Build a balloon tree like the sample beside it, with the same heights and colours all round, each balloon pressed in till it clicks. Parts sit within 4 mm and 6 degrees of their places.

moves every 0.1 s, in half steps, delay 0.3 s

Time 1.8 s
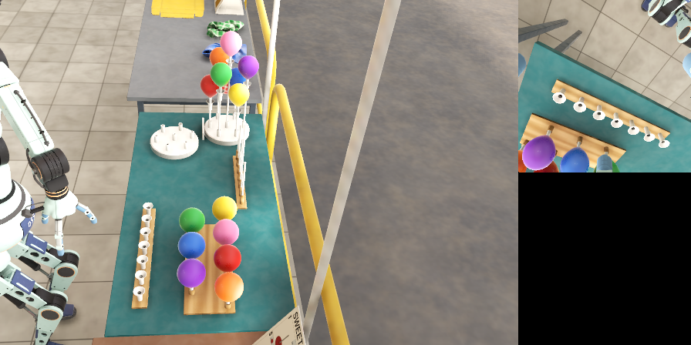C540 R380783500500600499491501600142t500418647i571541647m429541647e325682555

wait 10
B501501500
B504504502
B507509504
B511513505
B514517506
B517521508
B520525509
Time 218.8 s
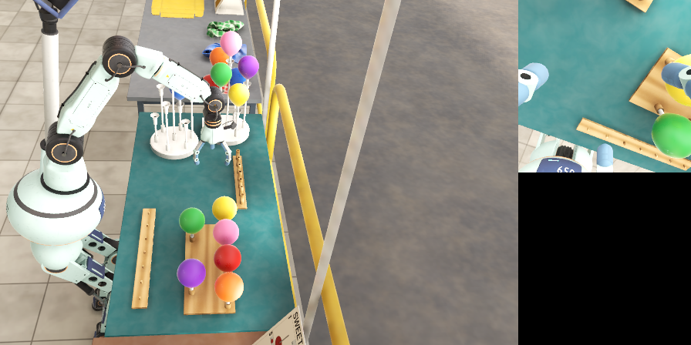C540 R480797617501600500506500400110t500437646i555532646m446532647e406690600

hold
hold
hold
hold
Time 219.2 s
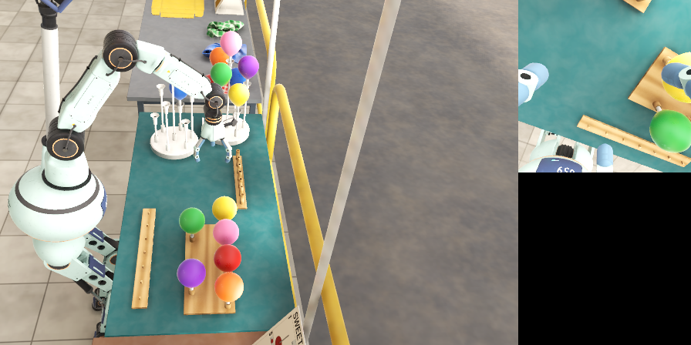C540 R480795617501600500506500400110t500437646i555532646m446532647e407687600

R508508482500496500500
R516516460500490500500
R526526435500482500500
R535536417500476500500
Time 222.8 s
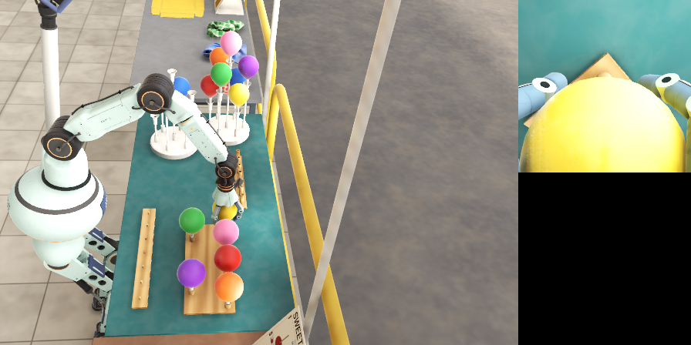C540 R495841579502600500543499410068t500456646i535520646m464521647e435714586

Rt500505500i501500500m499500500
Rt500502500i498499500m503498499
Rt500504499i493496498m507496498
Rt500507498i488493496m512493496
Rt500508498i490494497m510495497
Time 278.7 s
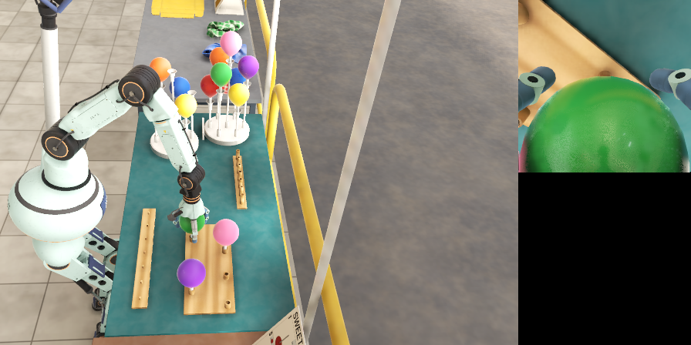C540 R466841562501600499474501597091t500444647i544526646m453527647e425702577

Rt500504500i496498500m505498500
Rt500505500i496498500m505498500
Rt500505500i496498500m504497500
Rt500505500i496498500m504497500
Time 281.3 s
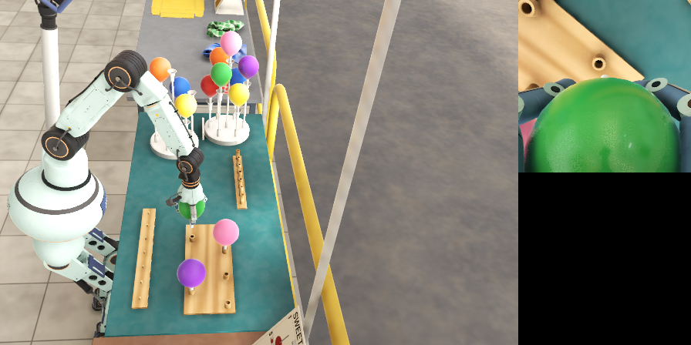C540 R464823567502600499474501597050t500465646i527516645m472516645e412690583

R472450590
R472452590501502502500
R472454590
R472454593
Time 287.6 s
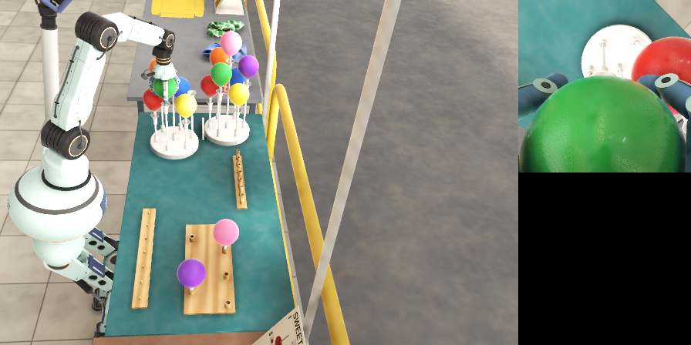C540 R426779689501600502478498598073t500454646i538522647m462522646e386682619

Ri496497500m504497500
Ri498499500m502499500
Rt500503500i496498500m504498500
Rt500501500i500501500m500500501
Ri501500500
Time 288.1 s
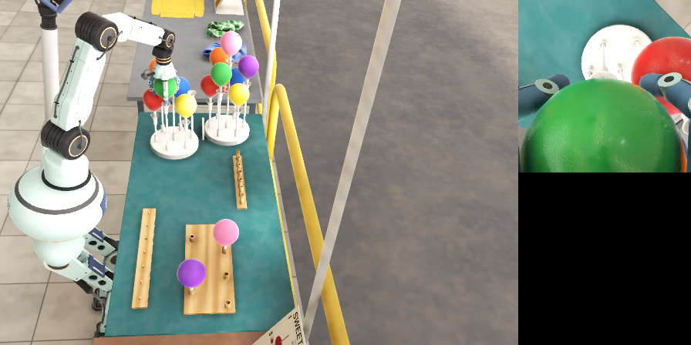C540 R426779689501600502478498598068t500457646i536521647m464521646e386682619

hold
hold
hold
hold
hold
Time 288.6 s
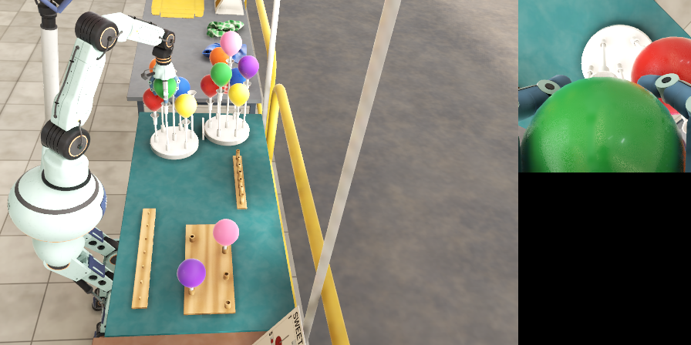C540 R426779689501600502478498598067t500459646i536520646m464521647e386682619

hold
hold
hold
Rt500495500i504503500m496502499
Rt500483500i514509500m485508499
Rt500479500i518511500m482510500
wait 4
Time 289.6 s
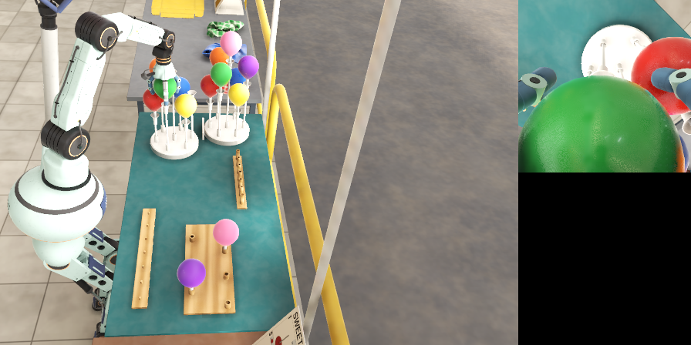C540 R426779689501600502478498598104t500439647i552530647m448530647e386682619

hold
R500498500
R500484500
R500464500
R500444500
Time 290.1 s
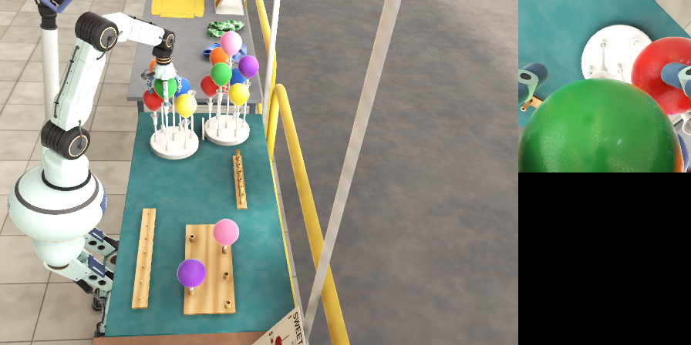C540 R426779689501600502478499598109t500437646i554532647m446531647e386682619

R500432500
R500426500
R500426500
R500440500
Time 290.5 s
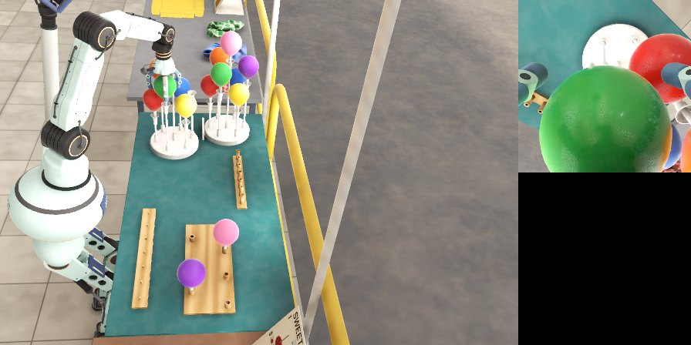C540 R426770689501600502478498598110t500437646i554532647m446531647e384680616

R501456502
R500476500
R500492500
hold
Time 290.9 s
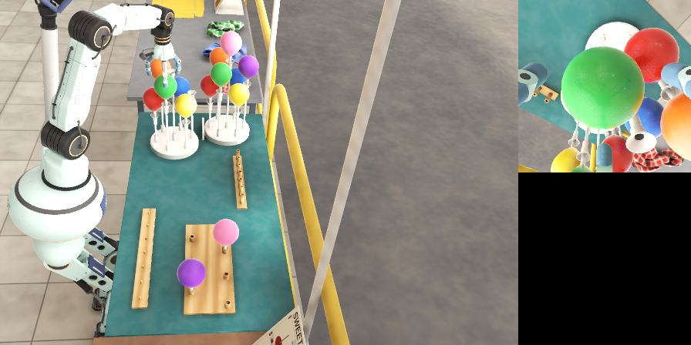C540 R426755689501600502478498598110t500437646i554532647m446531647e382679614

hold
R504502480
R510504457
R518510429
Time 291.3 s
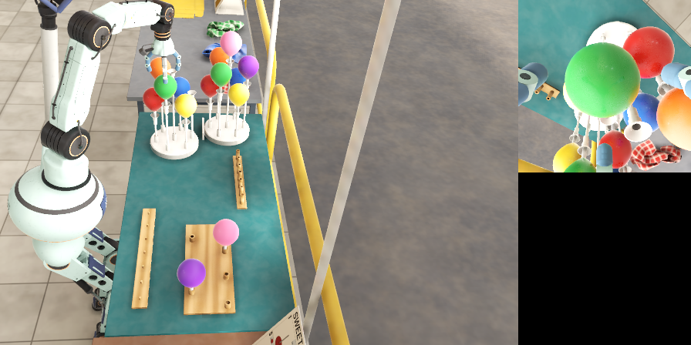C540 R426753689501600502478498598110t500437646i554532647m446531647e382679614

R522518409
R525524400
R525528397
R525528400
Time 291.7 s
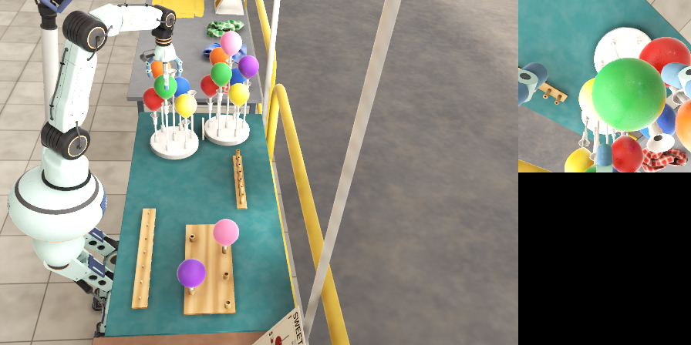C540 R430756675501600502478498598110t500437646i555532647m446531647e379676604

R525530400
R525530400
R525530400
R526532398
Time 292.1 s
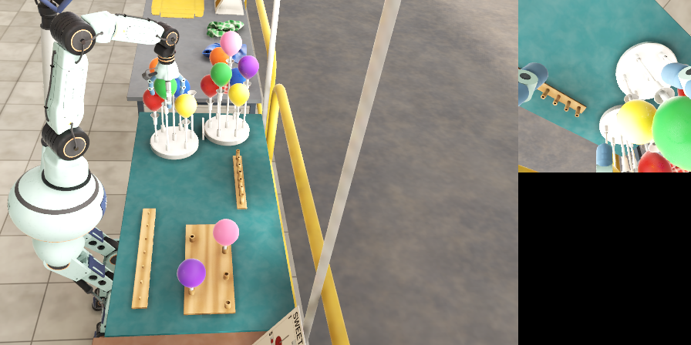C540 R435762652500600502478498598110t500437646i555532647m446531647e374674595

R525532400
R525532400
R525532400
R527532400
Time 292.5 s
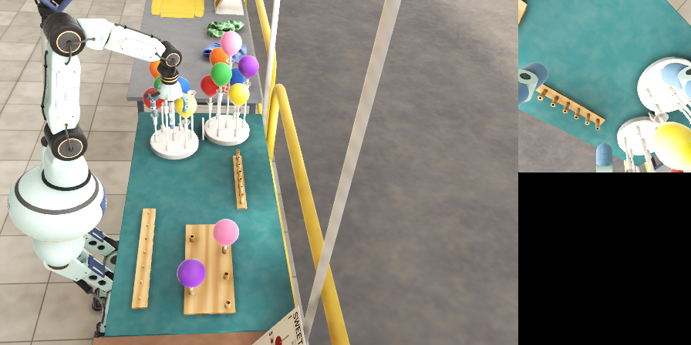C540 R441769629500600502478498598110t500437646i555532647m446531647e369673591

R527532400
R526532401
R526534398496502498500
R526534398
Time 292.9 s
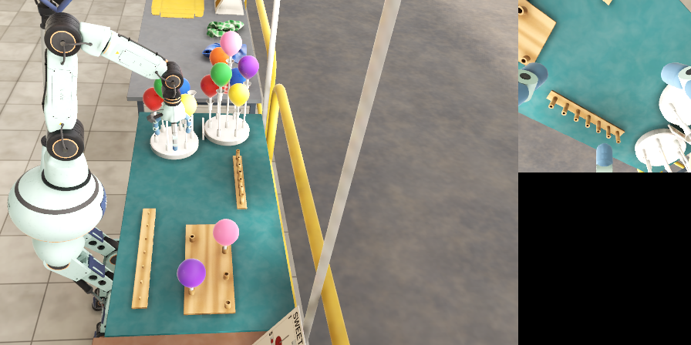C540 R446776607500600502478498598110t500437646i555532647m446531647e371673591

R527532400
R528534397
R528534397
R526534398
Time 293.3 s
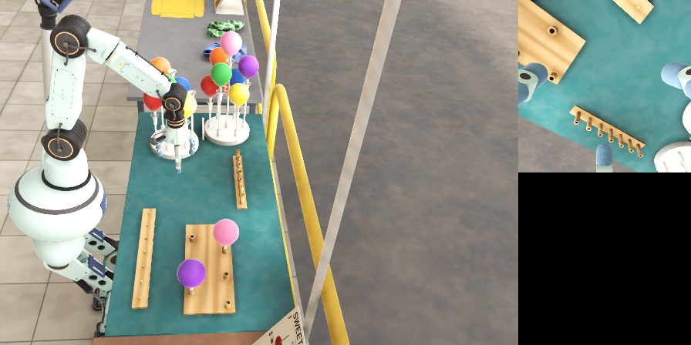C540 R451783585501600501479499598110t500437646i555532647m446531647e378674591

R527534400
R527536400
R528536397
R528534397
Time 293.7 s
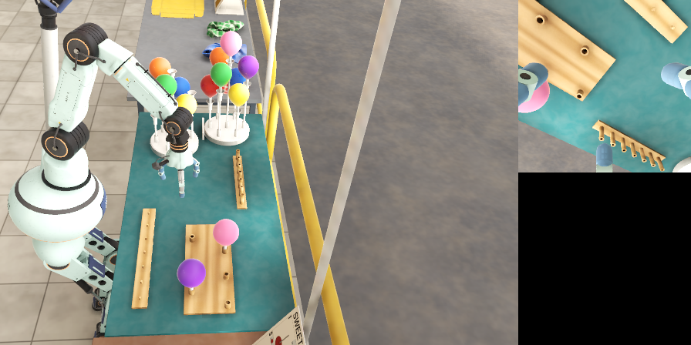C540 R457791562501600501479499598110t500437646i555532647m446531647e390678585

R529534399
R529536399
R527536400
R526534398
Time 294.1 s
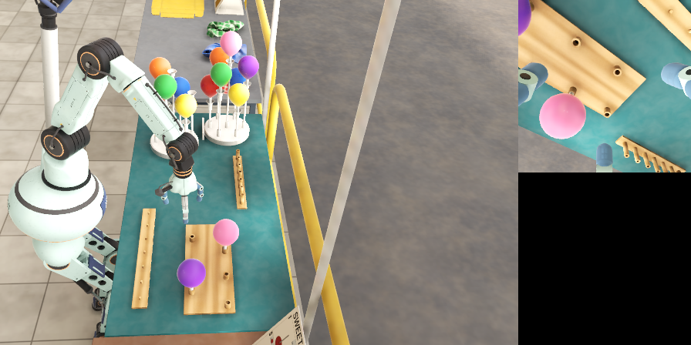C540 R462798540501600501479499598110t500437646i555532647m446531647e402684574

R525534400
R525532407
R523530417
R517522440
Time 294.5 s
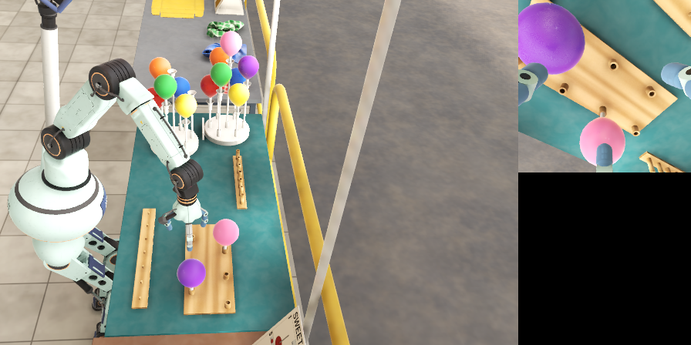C540 R468806518500600501479499598110t500437646i555532647m446531647e411694561

R511514461
R506506482
hold
hold
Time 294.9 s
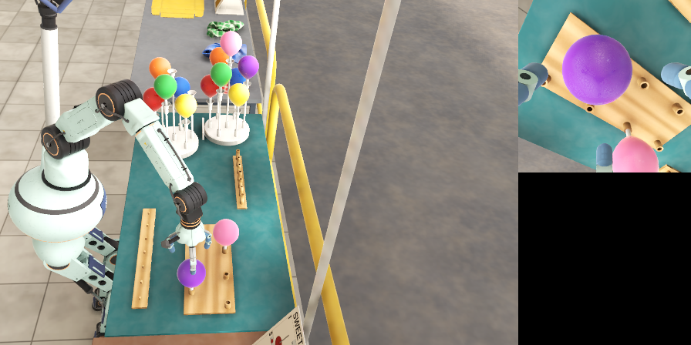C540 R471811503500600500479500598110t500437646i555532647m446531647e416702552

hold
R500524500497500500500
R500550500
R500572500
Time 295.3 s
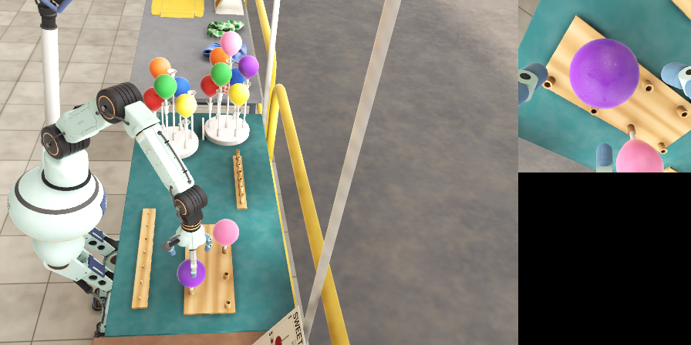C540 R472811503501600500479500598110t500437646i555532647m446531647e416702552

R500586500t500508500i496497500m504498500
R500592500
R500584500t500506500i495497500
R500562500t500501500i495498500m504498500
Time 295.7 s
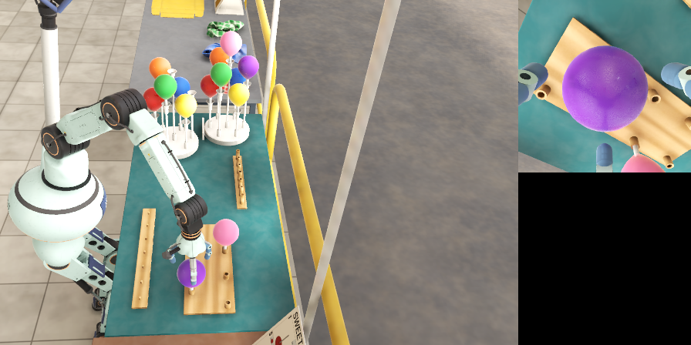C540 R472826503501600499479501598108t500438646i554531647m446531647e421709549

R500540500i495498500m504498500
R500520500t500501500i495497500m504498500
Rt500502500i496497500m504498500
Rt500503500i496497500m504498500
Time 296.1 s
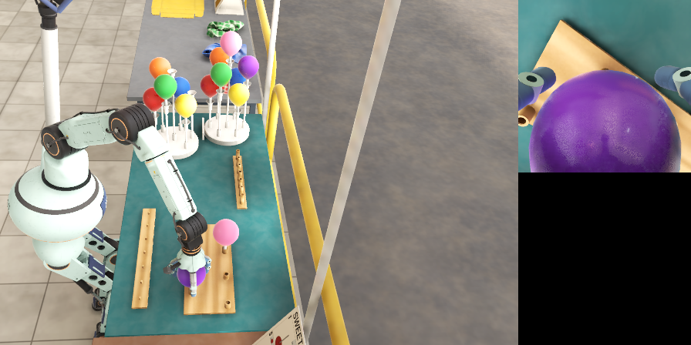C540 R472840503501600499479501598096t500444646i548528646m451528647e425717545

Rt500503500i496497500m504498500
Rt500503500i495498500m504498500
Rt500504500i496498500m504497500
Rt500505500i496498500m504497500
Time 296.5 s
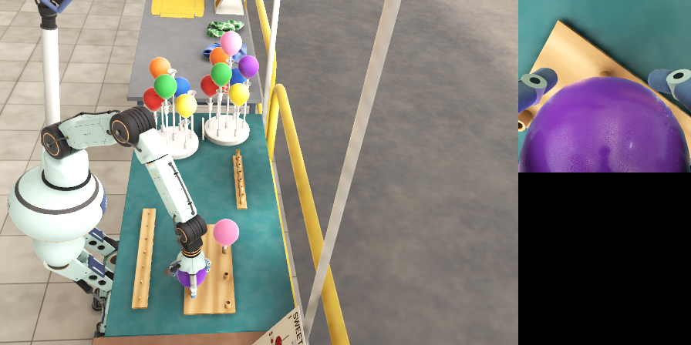C540 R472841503501600499479501598087t500446646i543525646m456526647e425717545

Rt500505500i496497500m504497500
Rt500505500i496497500m504498500
Rt500505500i496497500m504498500
Rt500505500i496498500m505498500
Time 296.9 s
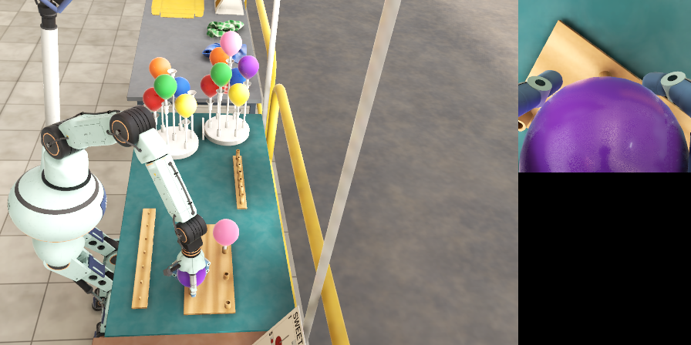C540 R472841503501600499479501598077t500452646i539522646m460523647e425717545

Rt500505500i496498500m505497500
Rt500505500i496498500m505497500
Rt500505500i496498500m505497500
Rt500505500i500501500m500500499
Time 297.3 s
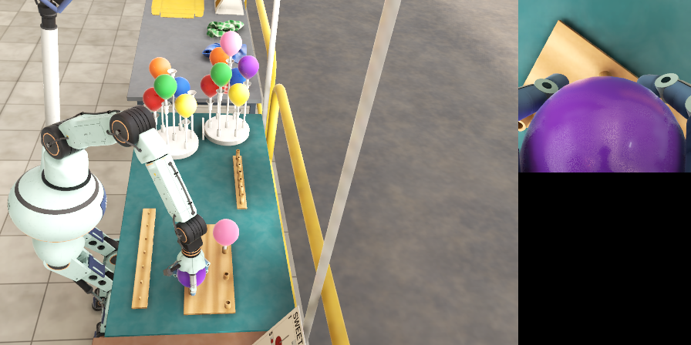C540 R472841503501600499479501598066t500458646i534520647m465521647e425717545

Rt500501500i498499500m503499499
Rt500504499i493496498m507496498
Rt500507498i488493497m511493497
Rt500508498
Rt500508498i493495498m507496498
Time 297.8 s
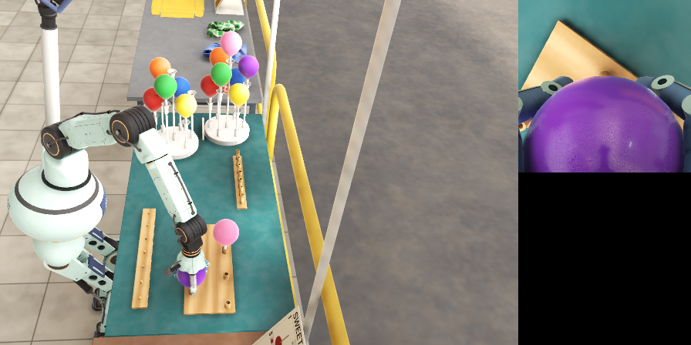C540 R472841503501600499479501598059t500461647i532519647m468519646e425717545

R500498500
R500482500t500506499
R500462500
R500446500
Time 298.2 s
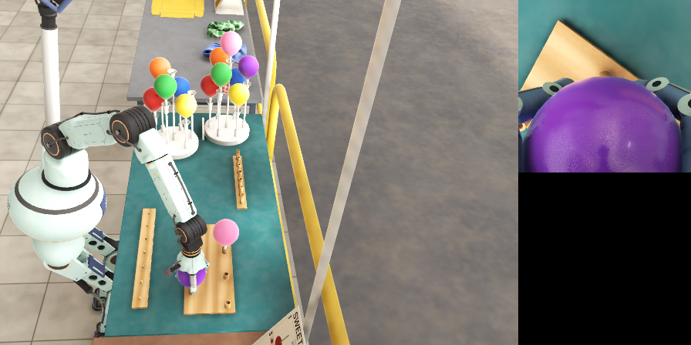C540 R472841503501600499479501598051t500464645i528516645m472516645e425717545

R500440503
R500446518
R503454537
R504458566
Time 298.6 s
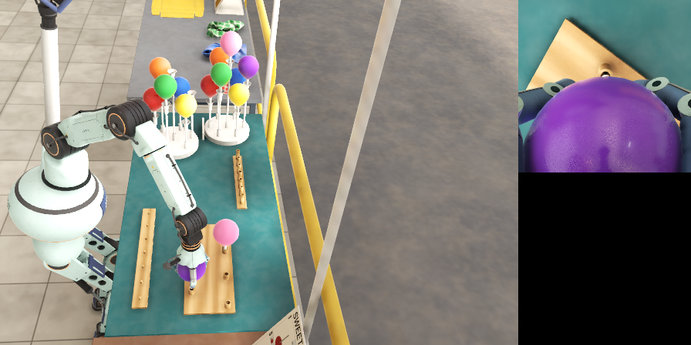C540 R472830503501600499479502598050t500465645i528516645m472516645e422711548

R506458587
R507458597501498502500
R507460600
R505464598
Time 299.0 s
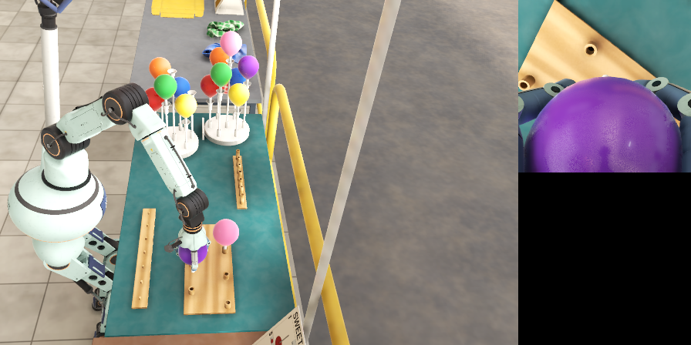C540 R472820516501600498479502598050t500465645i528516645m472516645e419702557

R507464600500498500500
R507466600
R505466601
R507468600
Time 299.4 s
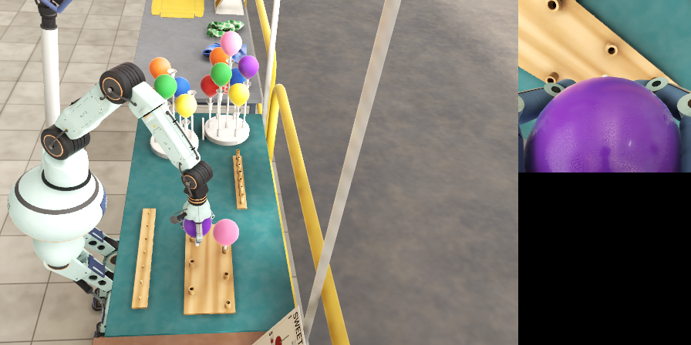C540 R474812538501600498477502597050t500465645i528516645m472516645e414693570

R505468598503498500500
R505468601
R502466601501498502500
R503466598501498502500
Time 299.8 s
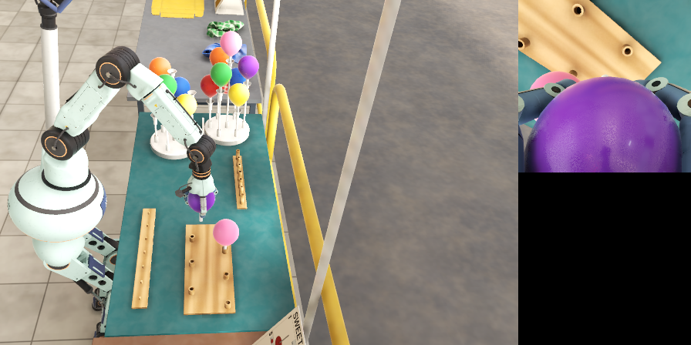C540 R475804560501600498477502597049t500466645i528516645m472516645e409688581

R501468599
R498468599502498499500i494495498m505496499
R497468600
R495466599501498502500
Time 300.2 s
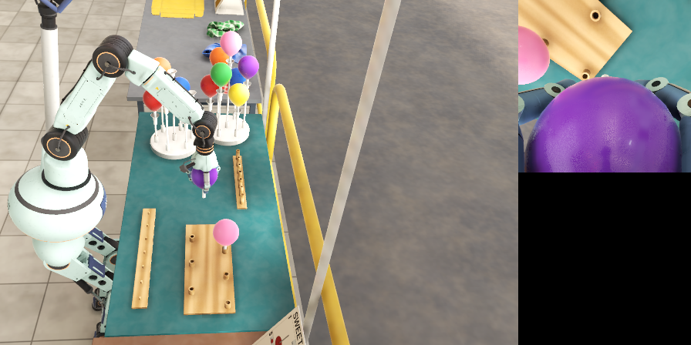C540 R476797583501600498476502597049t500466645i528516645m472516645e404685589

R493468599
R492468602503498500500
R490468599
R487468598501498502500
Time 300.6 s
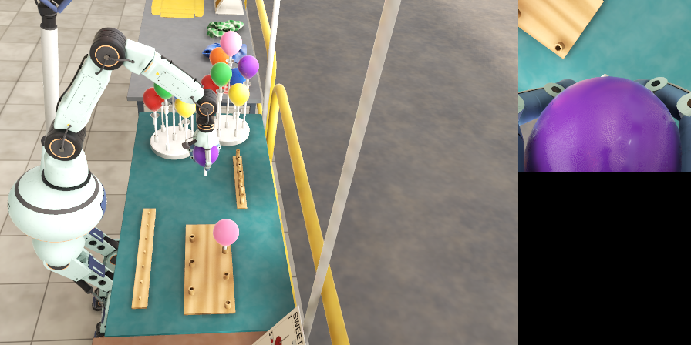C540 R474790605501600498474502597049t500466645i528515645m472516645e400683596

R487466598
R485466600503498500500
R483468599503498500500
R481468598
